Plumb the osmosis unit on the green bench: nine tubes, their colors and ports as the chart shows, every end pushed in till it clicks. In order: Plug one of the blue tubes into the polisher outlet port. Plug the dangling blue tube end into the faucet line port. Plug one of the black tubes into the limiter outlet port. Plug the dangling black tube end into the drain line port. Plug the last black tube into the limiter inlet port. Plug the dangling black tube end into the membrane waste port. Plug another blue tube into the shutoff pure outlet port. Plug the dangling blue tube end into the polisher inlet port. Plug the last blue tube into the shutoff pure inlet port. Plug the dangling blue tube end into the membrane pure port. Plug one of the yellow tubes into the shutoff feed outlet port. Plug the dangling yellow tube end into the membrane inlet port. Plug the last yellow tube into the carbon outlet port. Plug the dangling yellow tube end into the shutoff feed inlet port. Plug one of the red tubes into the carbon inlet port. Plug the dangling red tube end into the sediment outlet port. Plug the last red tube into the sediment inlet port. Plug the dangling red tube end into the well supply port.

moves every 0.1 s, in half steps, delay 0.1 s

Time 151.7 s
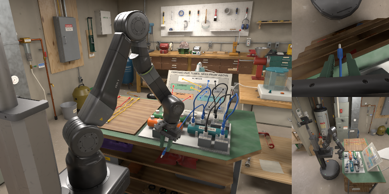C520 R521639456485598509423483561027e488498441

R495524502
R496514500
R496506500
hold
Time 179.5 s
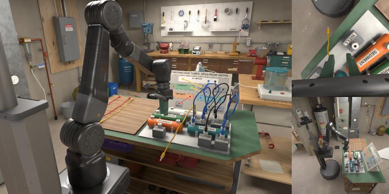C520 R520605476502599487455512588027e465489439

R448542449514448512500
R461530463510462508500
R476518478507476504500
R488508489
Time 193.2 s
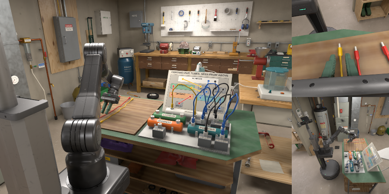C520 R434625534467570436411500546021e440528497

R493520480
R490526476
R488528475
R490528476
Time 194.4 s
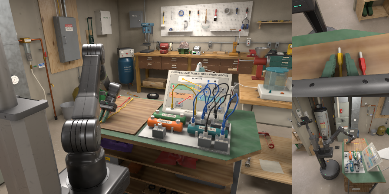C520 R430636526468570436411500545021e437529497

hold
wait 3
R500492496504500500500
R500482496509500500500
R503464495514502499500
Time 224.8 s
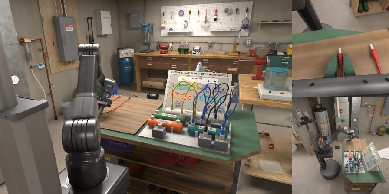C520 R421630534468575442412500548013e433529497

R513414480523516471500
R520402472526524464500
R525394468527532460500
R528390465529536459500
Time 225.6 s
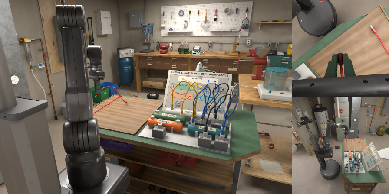C520 R430586523501599487447512584013e433491450

R539394453525546475500
R548402446516552479500
R556410440508558482500
R564416435504562484500
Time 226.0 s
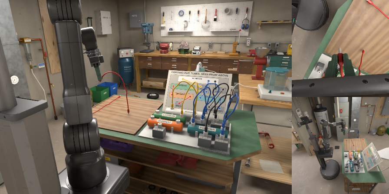C520 R438566514516599501477503597013e438484425

R568422430502562485500
R574438424503560481500
R577456419507556479500
R579476415514548475500
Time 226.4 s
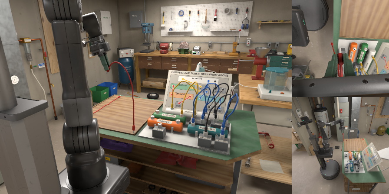C520 R453549498527596495524498597013e442482410

R577494419515540472500
R568516439513530473500
R555536466509518475500
R541556495503508479500
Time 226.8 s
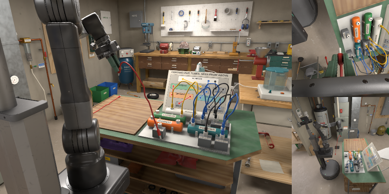C520 R469547481543590495551481584013e445483394

R532570517497500480500
R525576530494494481500
R522576530494494481500
R522574530494494483500
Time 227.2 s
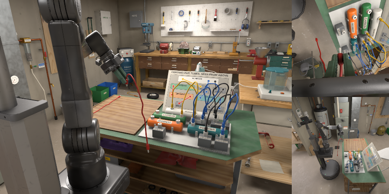C520 R478564484558581493548473584013e444482402

R526572532493492484500
R532564538492490489500
R539554545491490491500
R547544551489488494500
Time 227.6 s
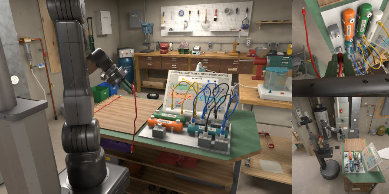C520 R483577491566574492541473587013e441483420

R551538556488486498500
R554534555488484500500
R556534556487484502500
R555532558487486499500
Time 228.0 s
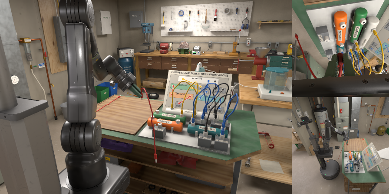C520 R494587503569572493531480593013e443486438

R557532559487486499500
R555532558487484499500
R553532557488484500500
R547534551488488500500
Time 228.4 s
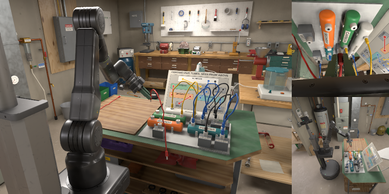C520 R508595518569572492520491598013e448493454

R540534543491490500500
R527538533493492501500
R516538525493496501500
R508536518496498500500
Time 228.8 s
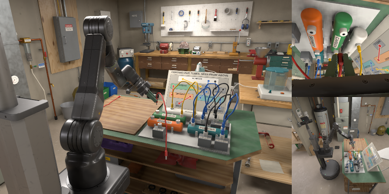C520 R515604527569572492513499599013e453500467

R505532512
R502524505499500502500
R501514503
R500506500
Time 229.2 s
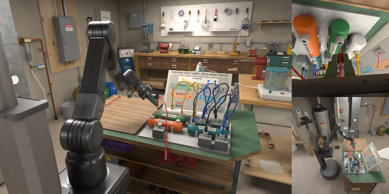C520 R516610529569572491513501599013e455505473

hold
hold
hold
hold
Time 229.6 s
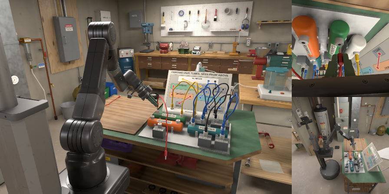C520 R516611530569572491513501599013e455505474

R498498499
hold
hold
R499498497
hold
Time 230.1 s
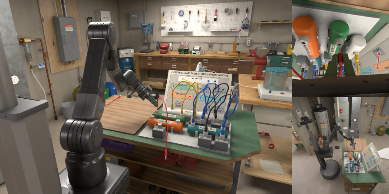C520 R516611530569572491513501599013e455505474

hold
hold
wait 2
R499504497499500497500
R501510498498500495500
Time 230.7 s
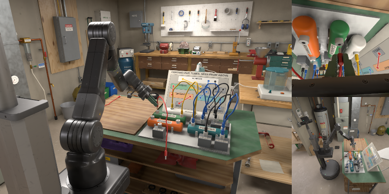C520 R516611530569572491513501599013e455505474

R501512498500500496500
R501512498
R500510496
R499508497
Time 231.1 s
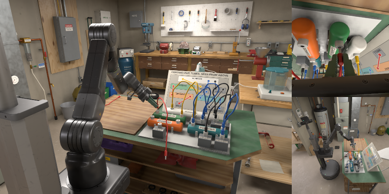C520 R516613530571570490513501599013e455507476

R499504497
hold
hold
hold
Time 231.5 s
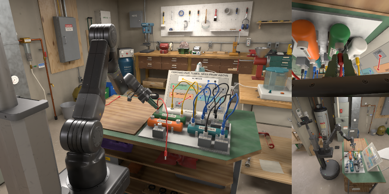C520 R516615530571570490513500599013e455507476

R499506497
R499512497
R499514497
R499514497
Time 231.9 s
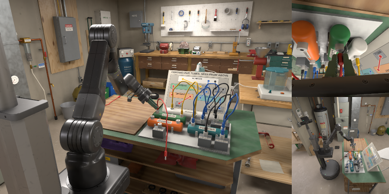C520 R516616530571570491513500599013e455508477

R499516497
R501520498
hold
hold
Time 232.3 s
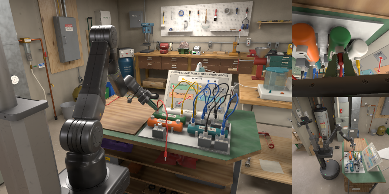C520 R516618530572569490513500599013e456509479

hold
R499506497
R499502497499500502514
R499500497
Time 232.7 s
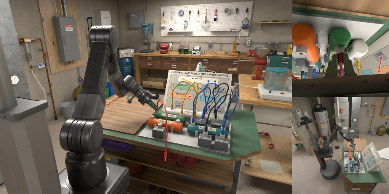C520 R516618530572569490513500599013e456509478

hold
hold
hold
hold
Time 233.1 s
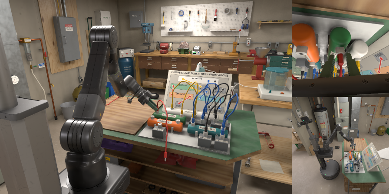C520 R516618530571569490513501599026e456509478

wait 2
R494492499503500504500
R487484499502500508500
R475472500499498513500
R468464496498496517500
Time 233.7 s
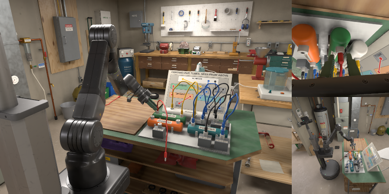C520 R515616530569572491513500599027e455507477

R466466479491488520500
R469474460482478524500
R476486436470466525500
R483500415463456525500
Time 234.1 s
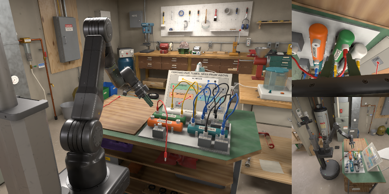C520 R508610526558581491503509600027e452500467

R485508403460448526500
R487508399459444525500
R487508399460444526500
R488510397462442527500
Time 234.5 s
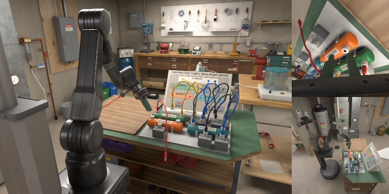C520 R505611508547587487467531589027e452493455

R487508399466440529500
R487508399467440530500
R486512401469442531500
R488516406472444530500
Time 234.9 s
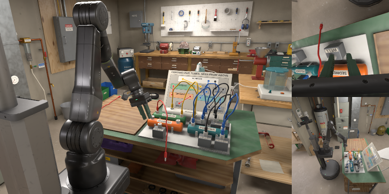C520 R502613486535592481426539554027e452489444

R489522421477452526500
R490530440484462521500
R495528463491476513500
R497522480494488506500
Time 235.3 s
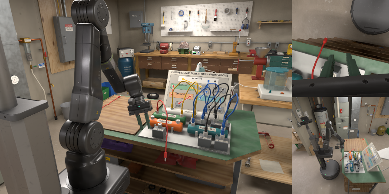C520 R499618466523594475404526510027e454487439

R498514492
hold
hold
hold
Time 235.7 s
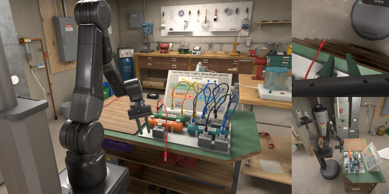C520 R499621463522594474403524504027e455488441

hold
hold
R500500500
hold
R500500500
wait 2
R509506496505500503500
R524514490510498508500
R542524482516498513500
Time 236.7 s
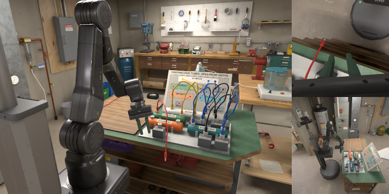C520 R499622463521595476403523505027e456488441

R555534478520498518500
R565538474522498521500
R565538474525498521500
R559538476524498518500
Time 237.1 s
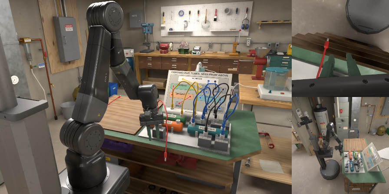C520 R511629459508599490400508505027e468491441

R550538480519496515500
R530540487513496509500
R513540493506498506500
R503538499502500501500
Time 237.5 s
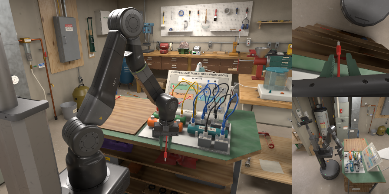C520 R522637455497600504400496504027e485496441

R497536501
R495528502
R496516500
R498506499
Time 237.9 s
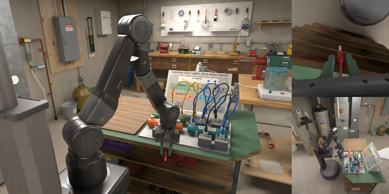C520 R522646455495600506400495504027e491501445

hold
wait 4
R496500500
hold
hold
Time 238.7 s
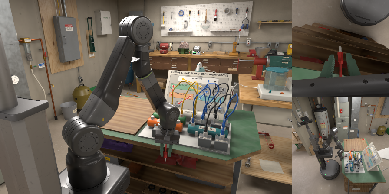C520 R522647454495600506400495504027e492502446

R498498499
hold
R498498499500500500473
hold
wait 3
